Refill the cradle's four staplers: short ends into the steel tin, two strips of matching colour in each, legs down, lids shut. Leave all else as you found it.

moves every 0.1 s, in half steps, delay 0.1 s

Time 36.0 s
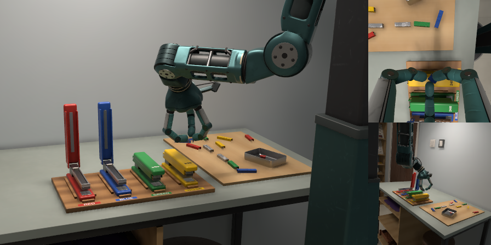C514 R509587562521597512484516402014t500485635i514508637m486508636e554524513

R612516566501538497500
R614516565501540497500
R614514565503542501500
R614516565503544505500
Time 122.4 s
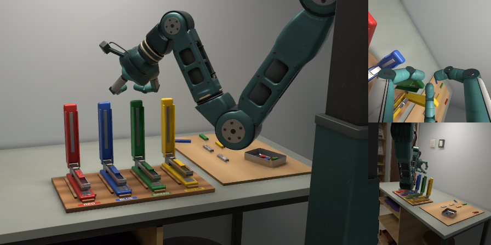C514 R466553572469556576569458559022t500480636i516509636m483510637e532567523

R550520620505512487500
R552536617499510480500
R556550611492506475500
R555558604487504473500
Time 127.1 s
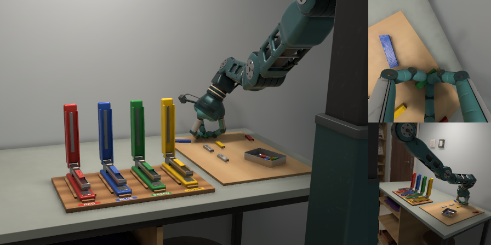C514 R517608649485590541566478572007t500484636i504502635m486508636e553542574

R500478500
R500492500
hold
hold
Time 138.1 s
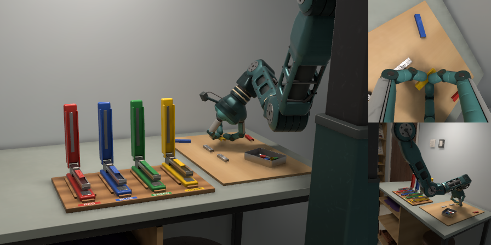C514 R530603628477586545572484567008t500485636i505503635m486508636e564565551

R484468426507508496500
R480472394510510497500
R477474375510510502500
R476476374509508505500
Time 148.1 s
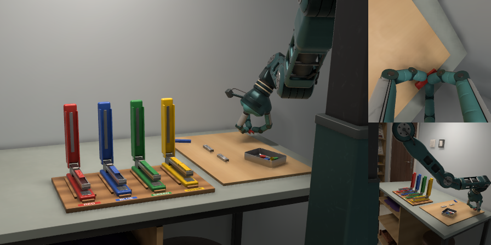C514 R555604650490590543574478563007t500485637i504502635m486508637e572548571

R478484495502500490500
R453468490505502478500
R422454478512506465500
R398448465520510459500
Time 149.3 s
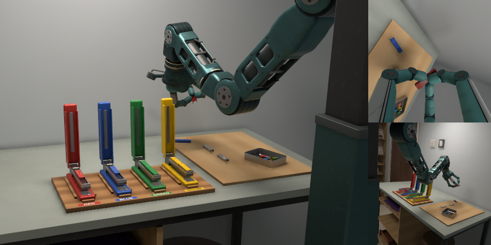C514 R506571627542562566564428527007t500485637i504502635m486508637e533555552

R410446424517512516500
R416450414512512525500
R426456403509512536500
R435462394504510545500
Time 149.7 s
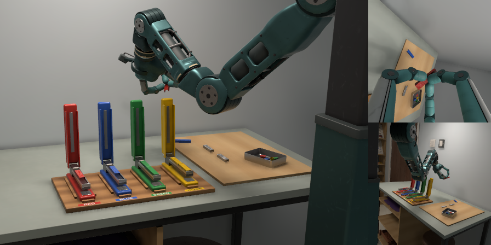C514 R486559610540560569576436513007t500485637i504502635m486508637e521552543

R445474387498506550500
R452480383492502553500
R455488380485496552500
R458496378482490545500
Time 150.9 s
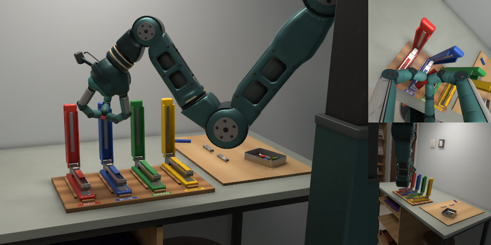C514 R452570538479588542584494554007t500485637i504502635m486508637e525564516

R466602425493462481500
R475604434494466483500
R486590453496474487500
R494568474496484493500
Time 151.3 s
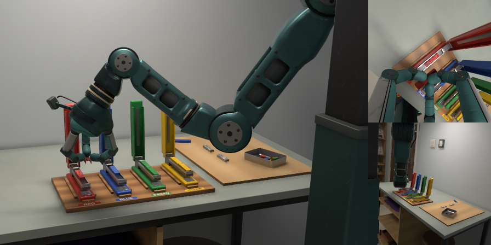C514 R445591522483593533566486574007t500485637i504502635m486508637e525565511

R499538489498492496500
hold
hold
R499500503
hold
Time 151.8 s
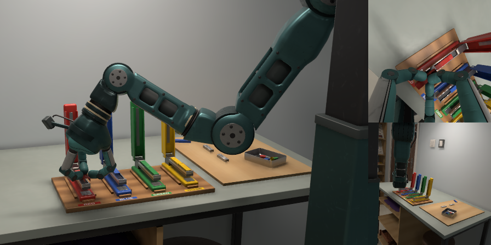C514 R445597520483593532562485577007t500485637i504502635m486508637e526566510

hold
hold
R500506500
R499512503498498501500
R495512509499498503500
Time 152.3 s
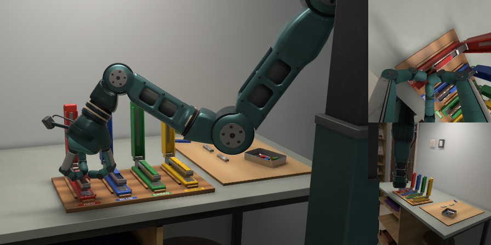C514 R445598520483593532562485577007t500485637i504502635m486508637e527566510

R493504517498500505500
R493500521496500506500
R493500521498500505500
R495506512508500507500
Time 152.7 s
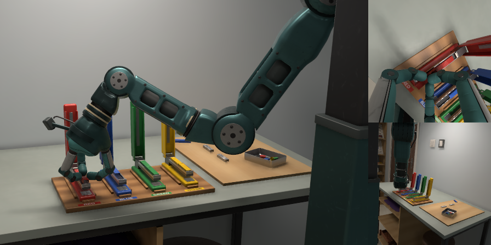C514 R443599523480593530562488578007t500485637i504502635m486508637e527566512

R498508501515500508500
R504508498512500505500
R504502500505500502500
R503504501505500493500
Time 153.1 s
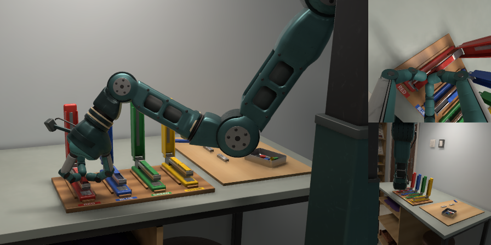C514 R443600524476590536563486577007t500485637i504502635m486508637e530568511

R497504499508500485500
R497502499505500487500
Rt500502498m501499499
hold
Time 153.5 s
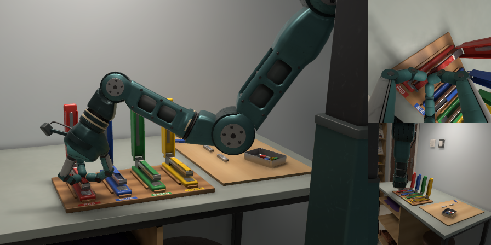C514 R443601525482590540561478576007t500485637i504502635m486508636e526566510

hold
hold
hold
Rt500501500m501500500
Rt500500501
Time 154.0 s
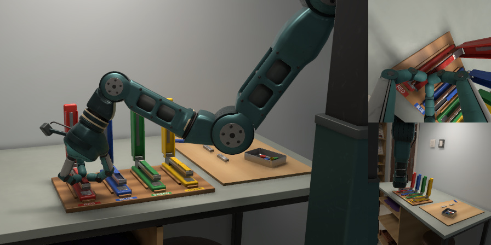C514 R443601524483590539561478576007t500485636i504502635m486508636e526566510

R500498500t500499500i501501500m499501500
R500494500t500498500i502501500m498501500
R503474501500504500500t500497499i503502500m497502500
R506452504496510500500t500495500i509505501m496502500
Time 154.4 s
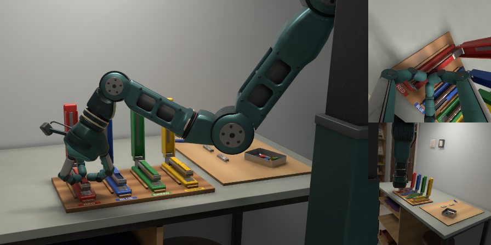C514 R443601524483590539561478576009t500484636i505503635m485509637e526566510

R515428517485528501500t500498500i511506501m498501500
R527412533476548501500m500500499
R534406546469560500500i505503501m501499500
R537410553465562501500
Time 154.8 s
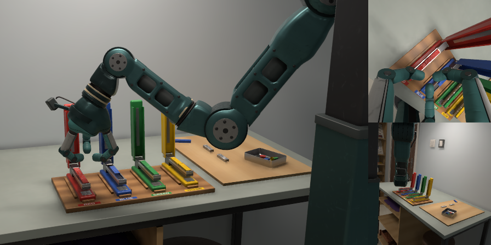C514 R447587528489594533575486564021t500480636i515508636m482510636e523563513

R538414564462562503500
R539416572462560505500
R539422590463552507500
R541434607466542508500
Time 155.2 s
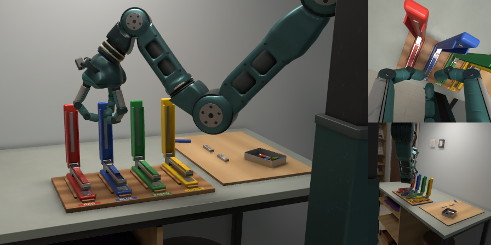C514 R455568540496600509596501526022t500481636i517510636m483510636e518558525

R541454620474530506500
R542474627481516507500
R544496627487506506500
R548514626492500506500
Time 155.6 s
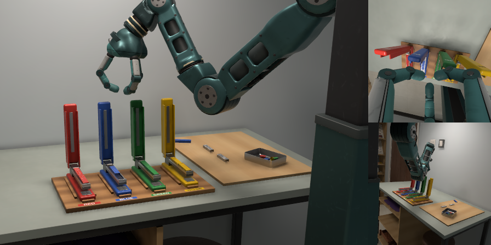C514 R463557564490599490599510502022t500481636i517510636m483510636e521552544

R550532620494496505500
R552546615496494506500
R551558609500494509500
R552566606502494513500
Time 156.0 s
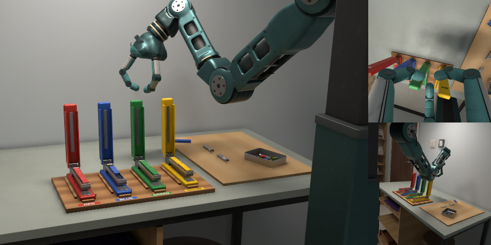C514 R474563590487598484599514504022t500481636i517510636m483510636e531549558

R552572602503496516500
R552576597505498520500
R553580594509504522500
R554580594512510525500
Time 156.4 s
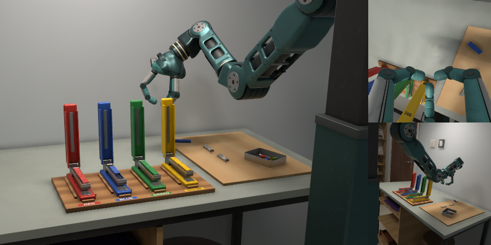C514 R485578612476596484597525507022t500481636i517510636m483510636e542548565

R555584589514516524500
R554584578514520520500
R541574553513516514500
R526558530510510506500
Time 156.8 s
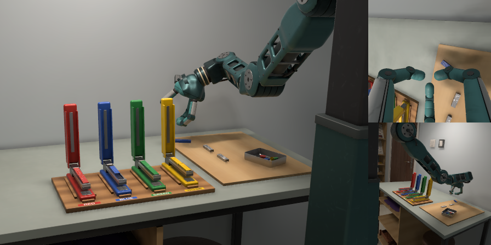C514 R496596631459591495591541500022t500481636i517510636m483510636e553547570

R511534513505506502500
hold
hold
hold
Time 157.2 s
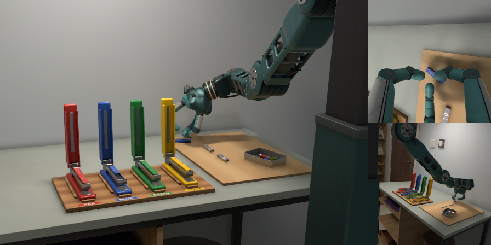C514 R499604635456590501590544497022t500481636i517510636m483510636e555547571

hold
R498512501
R498524501
R498526501
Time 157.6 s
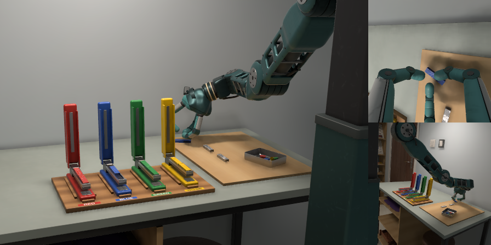C514 R499606635456590501590544497022t500481636i517510636m483510636e555547571

R500522500
hold
R500504500
R500500500
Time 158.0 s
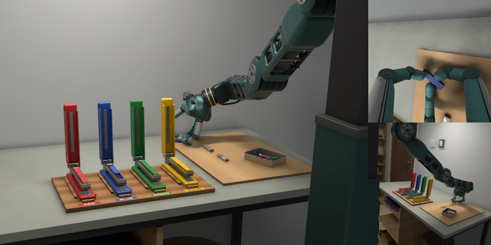C514 R499609635456590502590544497022t500481636i517510636m483510636e554545573

hold
Rt500503500i498499500m502499500
Rt500505500i496498500m504497500
R497500499
Rt500504500i496498500m504498500
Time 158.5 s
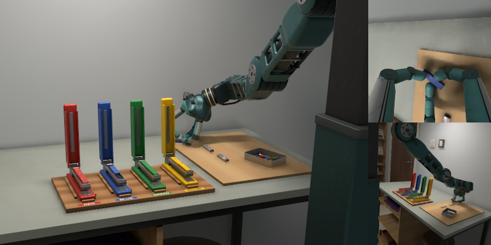C514 R499609635456590502590544497017t500483636i515509636m485509637e554545573

R497500499t500500499i498499499m502499499
R496500502
Rt500499500
R498492501
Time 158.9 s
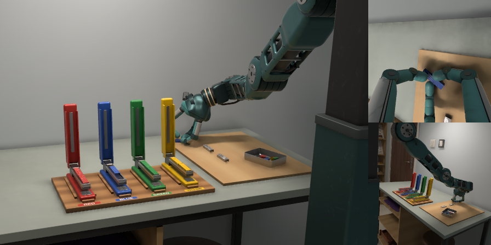C514 R499609635456590502590544497014t500486635i514508637m487508637e554544573

R499484498
R499474498
R499468498
R500478500
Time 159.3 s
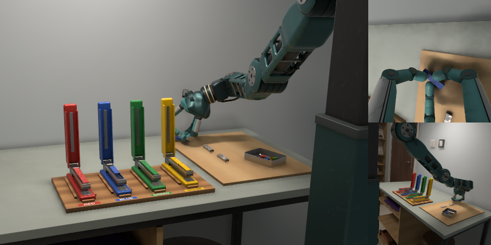C514 R498606635456590502590544497014t500485636i514508637m487508637e554546571

R500492500
hold
hold
hold
R494476492505488502500
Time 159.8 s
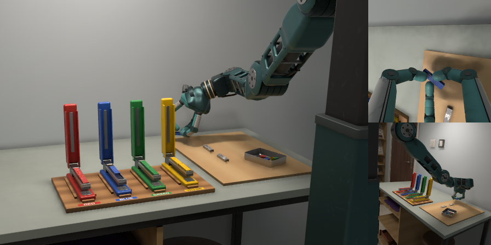C514 R498603635456590501590544497014t500485636i514508637m486508637e554547571

R487452482516476506500
R478430464531458509500
R473418444544442512500
R471412432556436515500
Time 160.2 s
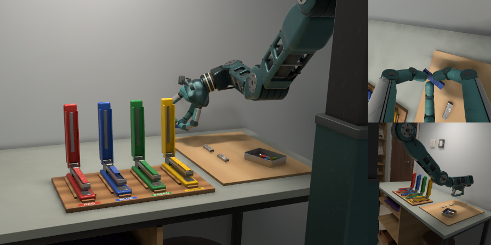C514 R496594631453588505587546518014t500485636i514508637m487508637e554550568

R471416423563436516500
R472418416567440519500
R472418411570446521500
R472422407574454524500
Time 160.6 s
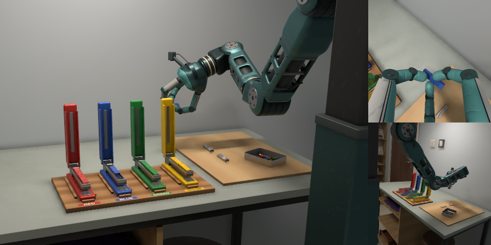C514 R489576616438577518562532572014t500485636i514508637m487508637e554559558

R472424402577458525500
R472432396580462523500
R471440394581466521500
R472454398583468515500
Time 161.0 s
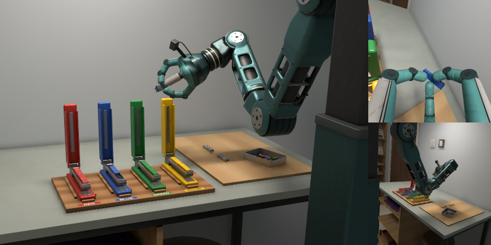C514 R483559596420550533533490594014t500485636i514508637m487508637e555568544

R477468402585468510500
R478486409586468503500
R479498415586468494500
R480510423585466487500
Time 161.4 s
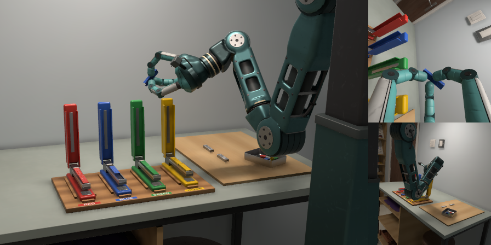C514 R477551575409521535515437576014t500485636i514508637m487508637e557574528

R481518429582464482500
R481524438580464477500
R482528444580462472500
R483532451578460469500
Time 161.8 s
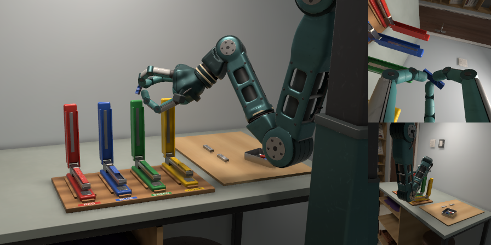C514 R473554559404515521490404526014t500485636i514508637m486508637e559576518

R483536455576460465500
R483540460573460462500
R482540464571458459500
R483542466569458455500
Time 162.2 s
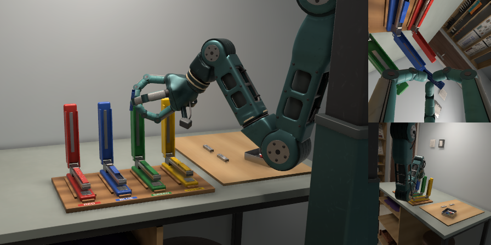C514 R469562548405532505468412465014t500485636i514508637m486508637e557576515

R484544468567456454500
R487548469563456451500
R487548469561454448500
R489548468559452447500
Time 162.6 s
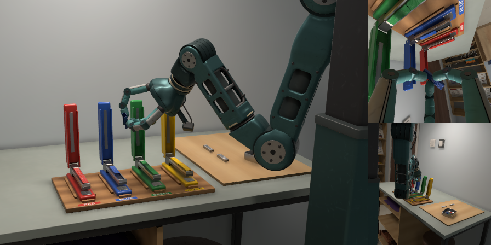C514 R466573541421561499465454419014t500485636i514508637m487508637e551575513

R491548467556452446500
R491548469553452445500
R491546469552450443500
R494546470551450444500
